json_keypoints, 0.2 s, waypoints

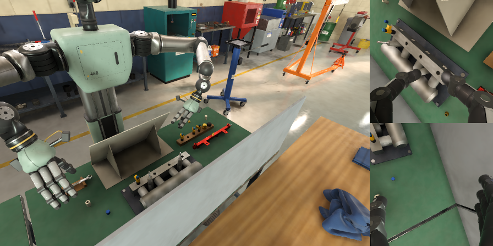R 578 -316 351, 42 27 -87, 90 -26 36, 126, tips 0 -75 145, 23 74 147, 0 74 147, -23 74 147. L 447 225 221, 2 -59 -81, -44 72 -54, 28, tips 0 23 145, 23 -102 129, 0 -22 147, -23 -102 129. Base. Camera 1022 -284 833, -58 54 -61, 65 76 5
{"right": {"points": [527.0, -348.3, 455.2, 512.0, -296.8, 325.3, 643.1, -335.0, 377.3], "thumb": [0.0, -75.3, 145.1], "index": [23.0, 73.7, 146.7], "middle": [0.0, 73.7, 146.7], "ring": [-23.0, 73.7, 146.7]}, "left": {"points": [444.1, 295.4, 317.8, 436.5, 241.7, 208.1, 457.4, 207.3, 234.0], "thumb": [0.0, 23.3, 145.1], "index": [23.0, -102.4, 129.0], "middle": [0.0, -22.3, 146.7], "ring": [-23.0, -102.4, 129.0]}, "base": [0.0, 0.0, 0.000]}

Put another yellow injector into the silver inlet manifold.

{"right": {"points": [527.2, -348.2, 455.2, 512.2, -296.8, 325.3, 643.3, -335.0, 377.2], "index": [23.0, 73.6, 146.8], "middle": [0.0, 73.6, 146.8], "ring": [-23.0, 73.6, 146.8]}, "left": {"points": [429.2, 336.2, 291.3, 411.5, 269.7, 190.2, 446.2, 244.9, 211.7], "thumb": [0.0, 23.4, 145.0], "index": [23.0, -102.0, 129.3], "middle": [0.0, -22.4, 146.7], "ring": [-23.0, -102.0, 129.3]}}
